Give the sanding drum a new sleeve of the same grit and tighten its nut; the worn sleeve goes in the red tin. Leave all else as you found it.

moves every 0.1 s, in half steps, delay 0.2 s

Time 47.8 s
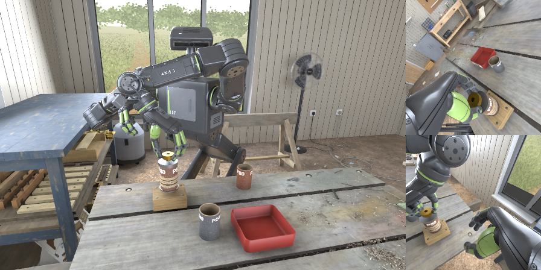C519 R444563443540585467436500423034t515522624i524572625m506571625r490540566l478539560e384568499 L474569407500600500402500519029t514476624i524433625m506431625r490458556l478458551e518503432

L500496504502576500500t499507500i500492500m500492500r500501501l500501501
L500498502502594502500r500501504l500500503e564492504
L500498502500602502500t501504500l500501504
L500496502500604500500i500498500r500501506l501503504
L500496502500602500500l501502505e596522501
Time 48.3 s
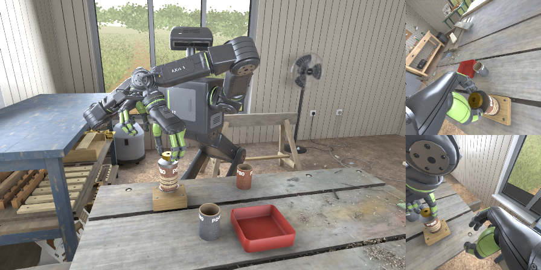C519 R444563443540585467436500423034t515522624i524572625m506571625r490540566l478539560e384568499 L475569407500600501428499569043t514483625i524425625m506424625r490459558l478459552e528501433

L500498502500602500500r500500504
L500498504500604500500r500500502e602544507
L500498504500604500500r500500502l500500502
L500498502500598500500
L502498502500594500500
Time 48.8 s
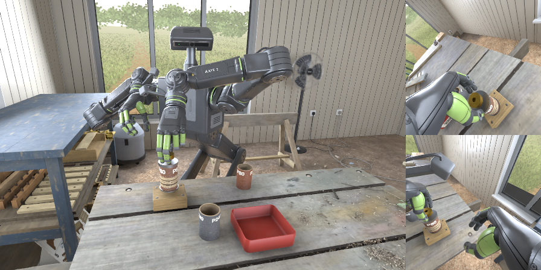C519 R445564443540585467436500423034t515522624i524572625m506571625r490540566l478539560e384568499 L474569407500600501516499599046t515484624i524423625m506423625r490460564l479461558e554509434

L500498502500592502500e547544508
L500498502500588502500e526548498
L500498500500588500500e511554487
L500500500500588500500e492560477
L500500502500592500500e477554472
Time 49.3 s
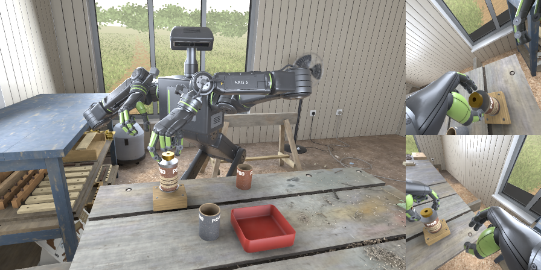C519 R445563443540585467436500423034t515522624i524572625m506571625r490540566l478539560e384568499 L474569407500600500587500550046t515484624i524423625m506423625r490460566l478461560e569523435

L502502502500598500500
L500498502500602500500
L498498504500604500500
L498498504500606500500
L500498504500606500500e408498471
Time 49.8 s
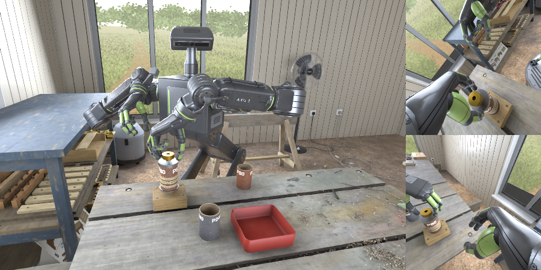C519 R445563443540586467436500423034t515522624i524572625m506571625r490540566l478539560e384568499 L475570407500600500594500466046t515484624i524423625m506423625r490460566l478461560e561534428

L500498502500604500500e406486479
L500498502500604500500
L500498502498602500500e410486492
L500498502498588500500e429460503
L500496502498574498500e438426516
